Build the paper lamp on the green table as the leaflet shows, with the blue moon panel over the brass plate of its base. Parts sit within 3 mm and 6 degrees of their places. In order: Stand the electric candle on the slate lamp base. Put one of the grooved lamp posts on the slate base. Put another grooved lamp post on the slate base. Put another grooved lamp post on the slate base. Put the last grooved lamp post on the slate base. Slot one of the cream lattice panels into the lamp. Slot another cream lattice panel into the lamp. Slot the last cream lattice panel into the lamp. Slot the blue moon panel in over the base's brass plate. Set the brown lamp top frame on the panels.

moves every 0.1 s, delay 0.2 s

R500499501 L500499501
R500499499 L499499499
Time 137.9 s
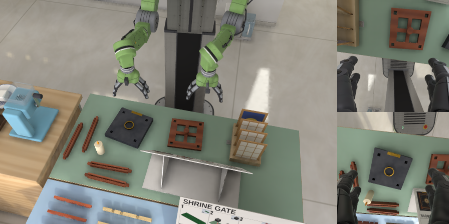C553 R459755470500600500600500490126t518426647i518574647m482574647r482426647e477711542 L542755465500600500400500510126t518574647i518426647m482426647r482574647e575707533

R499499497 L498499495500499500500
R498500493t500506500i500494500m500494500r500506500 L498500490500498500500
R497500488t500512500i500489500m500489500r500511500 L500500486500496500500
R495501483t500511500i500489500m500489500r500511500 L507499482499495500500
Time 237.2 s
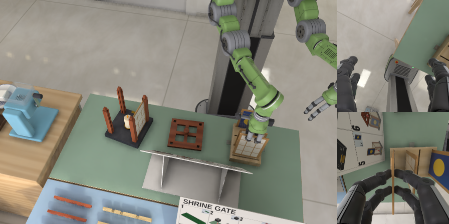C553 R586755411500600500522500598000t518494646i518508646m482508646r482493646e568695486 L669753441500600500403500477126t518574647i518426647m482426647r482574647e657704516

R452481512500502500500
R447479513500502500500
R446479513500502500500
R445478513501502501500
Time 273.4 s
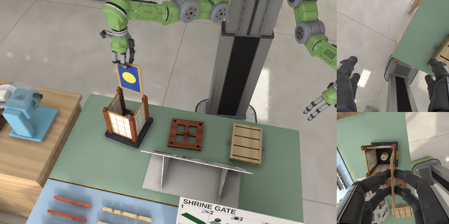C553 R457712473500600497540503592000t518493646i518507646m482508646r482493646e518674514 L669753441500600500403500477126t518574647i518426647m482426647r482574647e657706516

R501508501
R501508501e500512499
R501508501e500513500 Le500496500
R501506501e499508500
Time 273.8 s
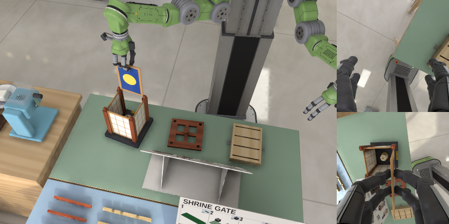C553 R457716473500600497540503592000t518493646i518507646m482508646r482493646e518679515 L669752441500600499403500477126t518574647i518426647m482426647r482574647e657706516

R501504501e500504500
Re500503500
hold
hold
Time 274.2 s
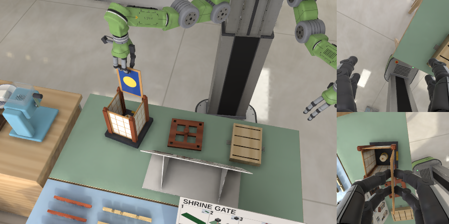C553 R457719473500600497540503592000t518493646i518507646m482508646r482493646e518681515 L669753441500600500403500477126t518574647i518426647m482426647r482574647e657705516

hold
R501504501
R501510501
R501520501
R502529501499500501500
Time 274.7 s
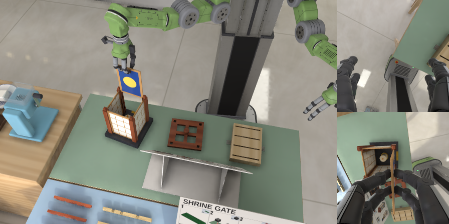C553 R457720473500600497540503592000t518493646i518507646m482508646r482493646e518682515 L669753441500600500403500477126t518574647i518426647m482426647r482574647e657705516

R502537501
R501540501
R501541501e505521503
R501541501
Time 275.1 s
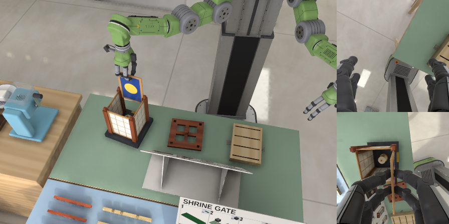C553 R457733473500600496540503592000t518493646i518507646m482508646r482493646e519691515 L669752441500600500403500477126t518574647i518426647m482426647r482574647e657705516

R501541502
R501538501
R501531501
R502522501
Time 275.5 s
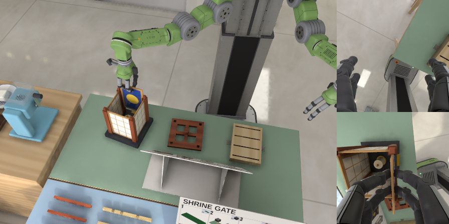C553 R457751473500600496539503592000t518493646i518507646m482508646r482493646e521700516 L669752441500600499403500477126t518574647i518426647m482426647r482574647e657705516

R501513501
R501506501500500501500
hold
hold
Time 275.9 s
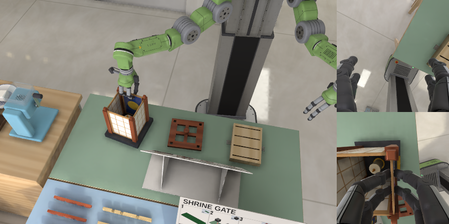C553 R457762473500600496540503592000t518493646i518507646m482508646r482493646e522704517 L669752441500600500403500477126t518574647i518426647m482426647r482574647e657705516

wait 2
Rt500506497i500491497m500490496r500510496
Rt500499500i500499500m500499500r500501500
Ri500501500m500501500r500499500
Rt500499500i500502500m500502500r500499500
Rt500498499i500502499m500502499r500498499
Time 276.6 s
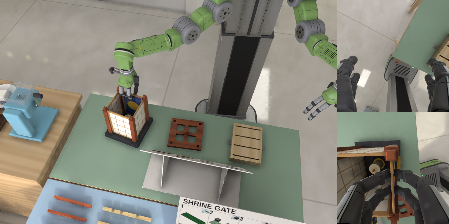C553 R457762473499600496540504592000t518492646i518508646m482508647r482492647e522705517 L669753441500600500403500477126t518574647i518426647m482426647r482574647e657705516

R501500501t500497500i500503500m500502500
Rt500494500i500506500m500506500r500493500
Rt500495501
hold
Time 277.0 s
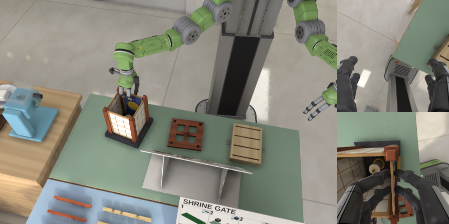C553 R457763473499600496540504592005t518489646i518510646m482510646r482490646e522705517 L669753441500600500403500477126t518574647i518426647m482426647r482574647e657705516

hold
hold
hold
R501495501
R501489501t500497500i500503500m500503500r500497500
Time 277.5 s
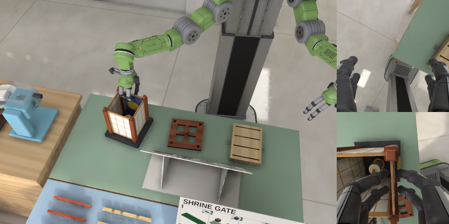C553 R457762473499600496540504592015t518485646i518516646m482516647r482484647e522705517 L669752441500600500403500477126t518574647i518426647m482426647r482574647e657705516

R503482500500499500500t500494500i500505500m500505500r500495500
R507476498500498500500t500495500
R516472495501497500500
R526473491501496500500
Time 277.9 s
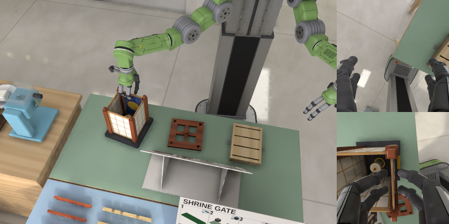C553 R457758473499600496539504592020t518482647i518518646m482518647r482482647e522703517 L669752441500600500403500477126t518574647i518426647m482426647r482574647e657705516

R538479486501495500500
R546487483501495499500
R550499482501495499500
R551510482501494499500
